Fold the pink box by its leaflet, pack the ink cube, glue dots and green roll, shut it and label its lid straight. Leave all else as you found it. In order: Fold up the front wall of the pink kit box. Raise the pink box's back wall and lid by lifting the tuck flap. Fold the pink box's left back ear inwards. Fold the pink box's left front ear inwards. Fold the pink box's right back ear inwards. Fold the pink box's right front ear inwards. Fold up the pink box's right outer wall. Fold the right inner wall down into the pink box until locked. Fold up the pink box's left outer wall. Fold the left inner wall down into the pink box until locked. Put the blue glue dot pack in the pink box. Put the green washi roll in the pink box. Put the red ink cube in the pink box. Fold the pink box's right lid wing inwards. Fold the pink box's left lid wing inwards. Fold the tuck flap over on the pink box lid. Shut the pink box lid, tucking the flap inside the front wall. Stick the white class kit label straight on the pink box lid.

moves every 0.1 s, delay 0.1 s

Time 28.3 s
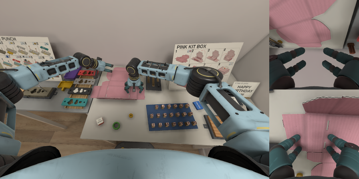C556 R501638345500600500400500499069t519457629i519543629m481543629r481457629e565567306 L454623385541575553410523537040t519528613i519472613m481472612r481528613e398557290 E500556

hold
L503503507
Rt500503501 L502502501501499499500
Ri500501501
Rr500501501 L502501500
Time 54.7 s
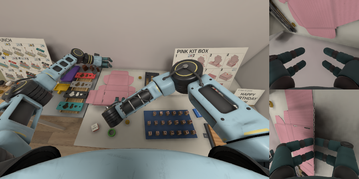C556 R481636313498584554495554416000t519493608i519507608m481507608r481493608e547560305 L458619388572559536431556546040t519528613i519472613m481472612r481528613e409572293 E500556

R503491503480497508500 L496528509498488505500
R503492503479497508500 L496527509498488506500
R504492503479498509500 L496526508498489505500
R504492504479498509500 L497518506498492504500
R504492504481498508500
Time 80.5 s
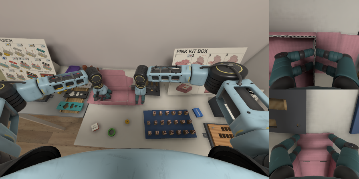C556 R511638331500600499497499400073t519456631i519545630m481544630r481455629e579561305 L449644332500600494400500503000t519507608i519493607m481493607r481507607e396566286 E500556

hold
hold
Lm500501501r500498501
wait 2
R501498499t500501500
R501488500501503500500t500499500i500500501m500501501r500501501
R504482504501513501500t500499500i500502501m500502501r500499502
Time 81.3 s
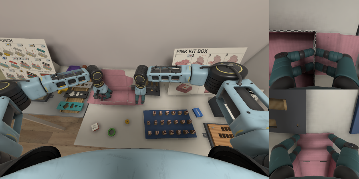C556 R511638331500600499497499400073t519455631i519544630m481543630r481455629e579561305 L449644332500599487400500503000t519507608i519493607m481494606r481507606e398566288 E500556

R507480508500525501500t500498500m500503501r500497502
R510485511499535501500i500502500 Lt500497498m500501502r500499502
R511490513498540501500e508496498
R512494514498542502500e508497498
R512495514498542502500e507499498
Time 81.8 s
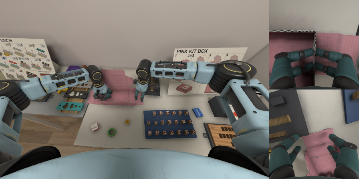C556 R514632334499600499463498407076t519454631i519546631m481546631r481453631e583559304 L449643331500599487400500503000t519507608i519493608m481494606r481507606e397566287 E500556

R513494514498543502500e509499497
R512494514498543501500e506499498
R512495514498542501500e506499498 Li500504497m500500503r500499503
R511496515498541501500
R506501521501533496500
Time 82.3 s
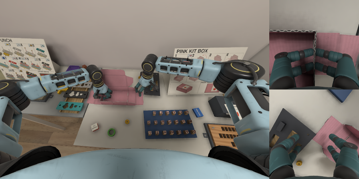C556 R519629340495600498415495447077t519454631i519546631m481546631r481453631e586558303 L449643331500599487400500503000t519507608i519493607m481494606r481507606e397566287 E500556

R499507526503524490500
R492512520504513486500
R488513509504505485500
R486512498504501485500
R486511493504500486500 Lt500497497
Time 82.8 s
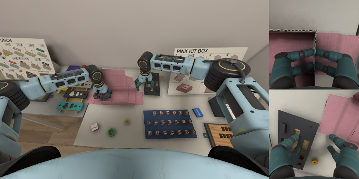C556 R519632348507600501403507479077t519454631i519546631m481546631r481453631e577558306 L449643331500599487400500503000t519507608i519493607m481494606r481507606e397566287 E500556

R487508483503502490500
R488504473502504495500
R486501467500507498500e497497500
R484500468500509500500e493500501
R479501473499510501500e491501500
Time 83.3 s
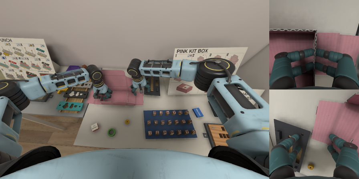C556 R514634340520598504404520484077t519454631i519546631m481546631r481453631e569559307 L449643331500599488400500503000t519507608i519493607m481494606r481507606e397566287 E500556

R476501479500511503500
R473502486499511505500
R471502492500511506500m500501499
R472502499501507504500
R474501504503504502500m500502499
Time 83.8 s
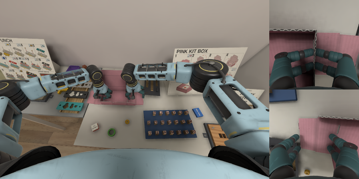C556 R504635332516599501401516499077t519454631i519546631m481545631r481453631e564561307 L449643331500599488400500503000t519507608i519493607m481494606r481507606e397566287 E500556

R479501507504501501500 Li500505496
R484501508504500500500m500502500
R491500506503499500500
R497500502
R510500494498500500500m500501500
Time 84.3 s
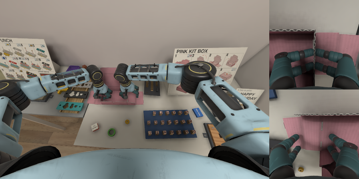C556 R495636334514599505401514503076t519454631i519546631m481547631r481453631e557562307 L449643331500599488400500503000t519507607i519493607m481494606r481507606e398566287 E500556

R522499486494501500500
R535495484494505497500
R544490484496509494500e535490500
R552481485498514497500e547483498
R554474482499518502500m500499500e561482492
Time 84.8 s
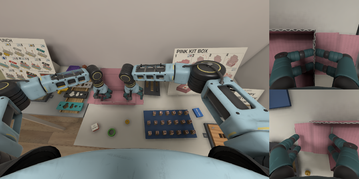C556 R504634330516599500402516506077t519454631i519546631m481547631r481453631e565561307 L449643331500599488400500503000t519507607i519493607m481494606r481507606e397566287 E500556

R543475472500521504500
R528484461500521503500
R510499457499511500500
R499512461499500499500
R490523477499495499500
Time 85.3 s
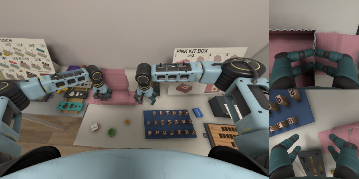C556 R519627317513599497406513531077t519454631i519546631m481547631r481453631e585556303 L449643331500599488400500503000t519507607i519493607m481494606r481507606e397566287 E500556

R484528494499495500500
R484521515499496500500
R486512528500495500500
R487503534500493500500
R485500532500491501500
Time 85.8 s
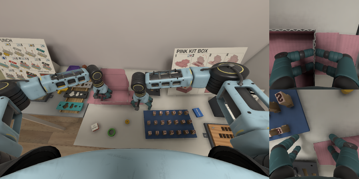C556 R514635316514599496404514524077t519454631i519546631m481547631r481453631e579561305 L449643331500599488400500503000t519507607i519493607m481494606r481507606e397566287 E500556

R481500526500489501500
R478500521501489501500e473498505
R474500515501488500500
R472500509501489500500
R472500502501492500500
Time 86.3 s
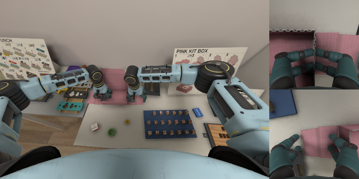C556 R506635327514599498401514510077t519454631i519546631m481547631r481453631e569561307 L449643331500599488400500503000t519507607i519493607m481494606r481507606e397566287 E500556

R474500496
R478500493
R483500492
R490500494
R497498498
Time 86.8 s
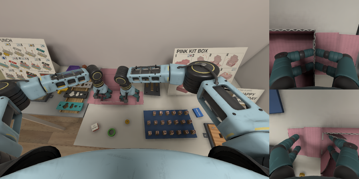C556 R495636326514599500401514503077t519454631i519546631m481546631r481453631e559562307 L449643331500599488400500503000t519507607i519493607m481494606r481507606e397566287 E500556

R507489503
R515478508
R521468509
R523464507e523479502
R516472504
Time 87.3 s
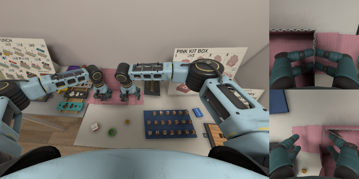C556 R498630327514599500401514503077t519454631i519546631m481546631r481453631e562559307 L449643331500599488400500503000t519507607i519493607m481494606r481507606e397566287 E500556

R509485502
hold
hold
hold
hold
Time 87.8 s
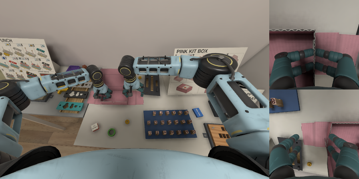C556 R502623329514599500401514503077t519454631i519546631m481546631r481453631e567555307 L449643331500599488400500503000t519507607i519493607m481494606r481507606e397566287 E500556

hold
R500501500
R500501501
hold
hold
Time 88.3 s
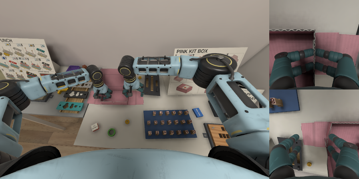C556 R502623329514599500401514503077t519454631i519546631m481546631r481453631e566555308 L449643331500599488400500503000t519507607i519493607m481494606r481507606e397566287 E500556

hold
R507501499503501506500t500504497i500496496m500495495r500504497
R513501499506503513500t500513487i500486485m500485485r500512486
R519502499508504518500t500517482i500483482m500483482r500515484
R521502499508505519500t500511489i500490491m500490492r500511490
R521502499508505519500t500503499i500493498m500493498r500509498
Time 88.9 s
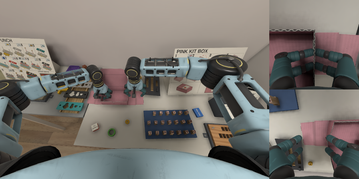C556 R505623329503600505400502506053t519466620i519535621m481534620r481464622e576556306 L449643331500599488400500503000t519507607i519493607m481494606r481507606e398566287 E500556

R520503498508505519500t500502497i500497496m500498496r500504495
R519505498508505520500t500505497i500493496m500493496r500506497
R517509499509505519500t500513493i500483491m500483491r500516492
R514516499509506519500t500500498i500501497m500501497r500500496
R511522499509506518500t500502498i500496497m500496497r500504497
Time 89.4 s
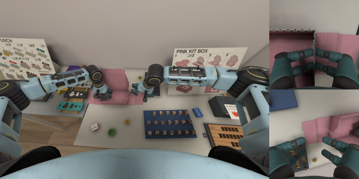C556 R512625329475595518404473511032t519475613i519524614m481523613r481475615e598560297 L449643331500599488400500503000t519507607i519493607m481494606r481507606e397566287 E500556

R507527498507505515500t500494501i500509501m500509501r500492500
R504528499506504511500r500495500e513516484
R501526499e503513493
R498522500e498509499
R492515499i500501500
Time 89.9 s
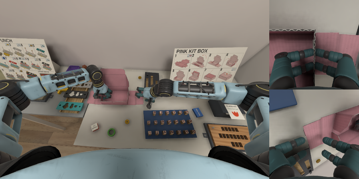C556 R515635329459586530413453514039t519473613i519527612m481527612r481473613e607567288 L449643332500599488400500503000t519507607i519493607m481494606r481507606e397566287 E500556

R487507500
R488503499
R493502500t500498501
R495501500
R495500500t500498501
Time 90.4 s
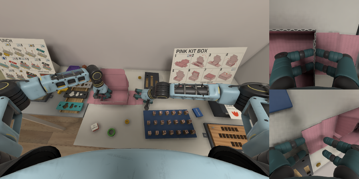C556 R512638329459586530413453514039t519473612i519528612m481528612r481472612e604569290 L449643332500599488400500502000t519507607i519493607m481494606r481507607e397566287 E500556

R495496500501501502500
R495492500t500498501
R495488500501500504500t500499501
R494484500502499506500
R492481500503499508500t500501499
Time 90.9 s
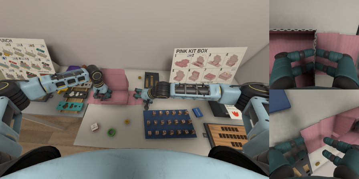C556 R512636329457585531413452514042t519470614i519528612m481528612r481472612e605569289 L449643332500599488400500502000t519507607i519493607m481494606r481507607e397566287 E500556

R490479500503498511500t500502498
R488478500503498513500t500503498
R485478500504497515500t500502498
R483478500504497516500
R481478500504496516500
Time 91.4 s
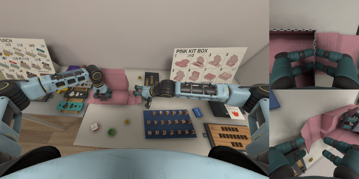C556 R508628328444577532421439509040t519472612i519528612m481528612r481472612e609567286 L449643332500599488400500503000t519507607i519493607m481494606r481507606e397566287 E500556

R476480501501494514500
R472484502498492512500
R467489502494489508500
R465493502492488505500
R463496502490486503500t500499501
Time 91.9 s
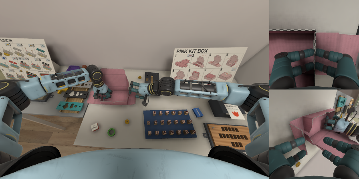C556 R498620329428565526434425502040t519473612i519528612m481528612r481472612e607567288 L449643332500599488400500503000t519507607i519493607m481494606r481507607e397566287 E500556

R462498501489486502500
R461501500490488501500e464504522
R463503499493491501500e466506518
R475504499
R488502499
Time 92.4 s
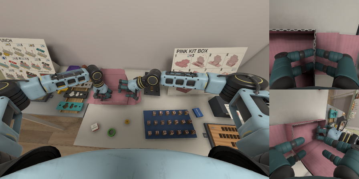C556 R482619328424565503435424501041t519472613i519528612m481528612r481472612e593567298 L449643331500599488400500503000t519507607i519493607m481494606r481507606e397566287 E500556

hold
hold
hold
hold
R516500500501503493500
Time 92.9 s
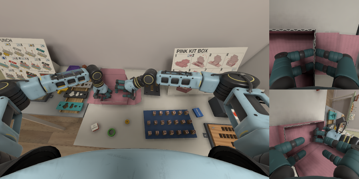C556 R479620328423564501436423501041t519472613i519528612m481528612r481472612e590567299 L449643331500599488400500503000t519507607i519493607m481494606r481507606e397566287 E500556

R531500500502506486500
R544499500504508481500
R547499499504508479500
R548499499504508478500
R548500500504508478500
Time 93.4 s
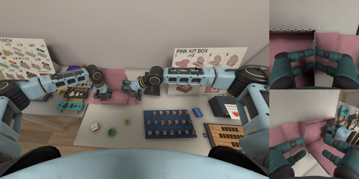C556 R493620328439579510421438504041t519472613i519528612m481528612r481472612e596559298 L449643331500599488400500503000t519507607i519493607m481494606r481507606e397566287 E500556

R548501500504509478500e514477493
R546504500505510480500e511481493
R533515500506510489500
R517526500508510500500
R504531499507507506500
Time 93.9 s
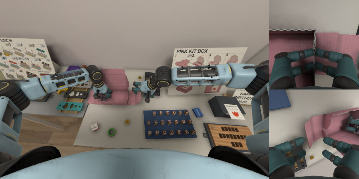C556 R512623329462590523410459512041t519472613i519528612m481528612r481472612e602551295 L449643331500599488400500503000t519507607i519493607m481494606r481507606e397566287 E500556

R498529499505505506500
R494522498
R490517499
R485509500
R482502500501500501500
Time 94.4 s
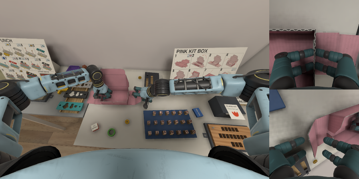C556 R510633329458586530413453515041t519472613i519528612m481528612r481472612e602559294 L449643331500599488400500503000t519507607i519493607m481494606r481507606e397566287 E500556

R483493499502499506500
R487486499504497512500
R491481499505496518500
R492479498505495521500
R489477499504494520500e515499488
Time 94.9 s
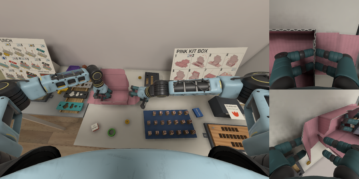C556 R504629328446578532420441510041t519471613i519528612m481528612r481472612e602561294 L449643331500599488400500503000t519507607i519493607m481494606r481507606e397566287 E500556

R484477501501492518500
R476481501497489514500
R470487502493487510500
R465493503490486505500e466476527
R462497503489486503500e463496524
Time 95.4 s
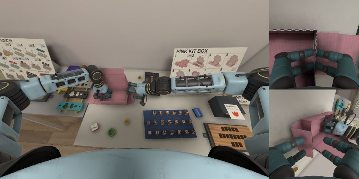C556 R494621328426564521435424502041t519471613i519528612m481528612r481472612e603557294 L449643332500599488400500503000t519507607i519493607m481494606r481507607e397566287 E500556

R460500501489487502500e466515518
R461502498491489502500
R473503498
R486502499
Rt500501499
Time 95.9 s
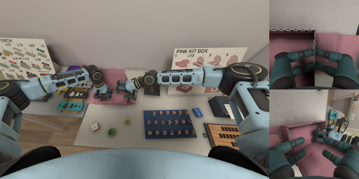C556 R480621328423564501436423501040t519472613i519528612m481528612r481472612e589559301 L449643331500599488400500503000t519507607i519493607m481494606r481507606e397566287 E500556

hold
R500500499
hold
Rt500499501
hold
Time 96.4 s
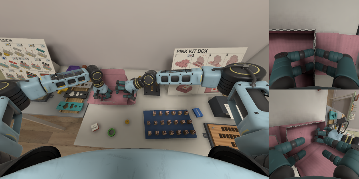C556 R479621328423564501436423501039t519473612i519528612m481528612r481472612e588560302 L449643331500599488400500503000t519507607i519493607m481494606r481507606e397566287 E500556

R512498500501502498500
R533493501503505493500
R551491501505508488500e529458488 Le503503502
R559493501507511485500e528451485
R558500499507513483500e524458484
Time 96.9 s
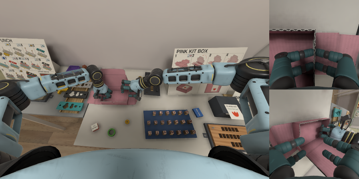C556 R491619329429570508430429502040t519472613i519528612m481528612r481472612e594553300 L449643331500599488400500503000t519507607i519493607m481494606r481507606e397566287 E500556

R554507498507514482500
R544516497507514483500
R530527498506512485500
R514535500504510488500
R501540500502507491500
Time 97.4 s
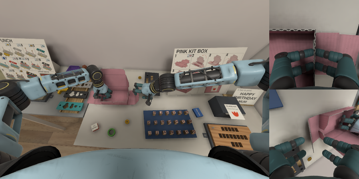C556 R510626328450582527416446511040t519472613i519528612m481528612r481472612e602543294 L449643332500599488400500503000t519507607i519493607m481494606r481507606e397566287 E500556

R490535501501504494500
R482524500501502496500
R478510500
R478499499500500500500e482501510
R480491500500498504500
